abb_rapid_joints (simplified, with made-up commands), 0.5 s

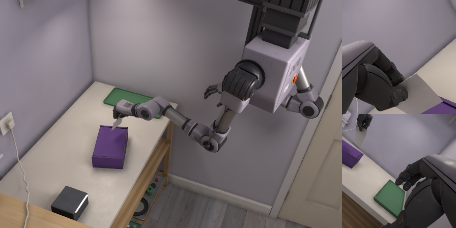R joints -44 0 137 45 -35 -50, 301 -171 203, 48 22 -85, 76 38 53, 72, tips 15 3 125, 24 90 126, 5 91 126, -15 91 122, -37 90 109. L joints 6 -5 97 -6 -39 1, 597 248 221, 46 1 -89, -89 -2 -46, 0, tips 15 -38 124, 21 -50 125, 5 -51 125, -11 -47 121, -28 -48 109. Torso joints 679. Base. Camera -313 1292 1380, 39 -66 -64, -83 -56 7
T_ROB_R: MoveAbsJ [-44.0,0.0,136.9,45.0,-35.0,-50.1], v10, fine, tool0;
T_ROB_R: g_MoveTo 72.5;
T_ROB_R: Set_thumb [14.9,2.9,124.6];
T_ROB_R: Set_index [24.4,90.2,125.6];
T_ROB_R: Set_middle [5.0,90.6,125.7];
T_ROB_R: Set_ring [-14.7,90.5,121.7];
T_ROB_R: Set_little [-37.1,90.2,108.7];
T_ROB_L: MoveAbsJ [6.3,-4.6,97.0,-5.8,-39.2,0.8], v10, fine, tool0;
T_ROB_L: g_MoveTo 0.0;
T_ROB_L: Set_thumb [14.8,-38.4,123.7];
T_ROB_L: Set_index [20.7,-50.2,125.1];
T_ROB_L: Set_middle [5.0,-50.8,124.8];
T_ROB_L: Set_ring [-10.7,-46.7,121.2];
T_ROB_L: Set_little [-28.3,-48.4,109.4];
Set_torso [679.0];
Set_base [0.0,0.0,0.0];

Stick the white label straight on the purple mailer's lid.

T_ROB_R: MoveAbsJ [-43.9,0.0,136.9,45.0,-35.1,-50.1], v10, fine, tool0;
T_ROB_R: g_MoveTo 72.4;
T_ROB_R: Set_thumb [14.8,3.0,124.6];
T_ROB_R: Set_index [24.7,89.8,125.9];
T_ROB_R: Set_middle [5.0,90.9,125.5];
T_ROB_R: Set_ring [-14.9,90.0,121.7];
T_ROB_R: Set_little [-37.6,90.6,108.5];
T_ROB_L: MoveAbsJ [2.8,-2.6,81.5,-63.5,-20.0,60.1], v500, fine, tool0;
T_ROB_L: Set_thumb [15.4,-43.2,122.4];
T_ROB_L: Set_index [20.0,-46.1,123.8];
T_ROB_L: Set_middle [5.0,-49.6,124.4];
T_ROB_L: Set_ring [-11.0,-47.0,121.4];
T_ROB_L: Set_little [-28.2,-48.4,109.4];
